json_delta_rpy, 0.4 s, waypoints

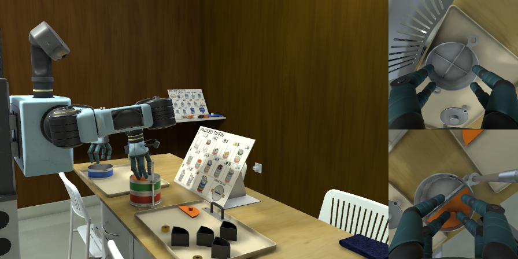R 412 12 124, 15 -10 -98, -68 -74 -3, 27, tips 19 -22 131, 19 21 131, -19 13 132, -19 -14 133. L 386 468 93, 0 0 -100, 84 54 0, 66, tips 19 41 131, 19 -41 131, -19 -41 131, -19 41 131. Base. Camera -167 -1255 524, 54 83 -16, 84 -54 1

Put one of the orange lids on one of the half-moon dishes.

{"right": {"position": {"x": -0.3, "y": 0.2, "z": -6.9}, "rotation": {"roll": 0.0, "pitch": -0.1, "yaw": 0.0}, "thumb": {"thumb_x": 0.0, "thumb_y": 0.4, "thumb_z": 0.1}, "index": {"index_x": 0.0, "index_y": 0.3, "index_z": 0.1}, "middle": {"middle_x": 0.0, "middle_y": -11.7, "middle_z": -3.9}, "ring": {"ring_x": 0.0, "ring_y": 12.1, "ring_z": -4.3}}, "left": {"position": {"x": 0.0, "y": 0.1, "z": -0.1}, "thumb": {"thumb_x": 0.0, "thumb_y": 0.2, "thumb_z": 0.0}, "index": {"index_x": 0.0, "index_y": -0.5, "index_z": -0.1}, "middle": {"middle_x": 0.0, "middle_y": 0.5, "middle_z": -0.1}, "ring": {"ring_x": 0.0, "ring_y": 0.6, "ring_z": 0.0}}, "base": {"forward": -0.2, "left": 0.0, "turn_left": 0.0}}
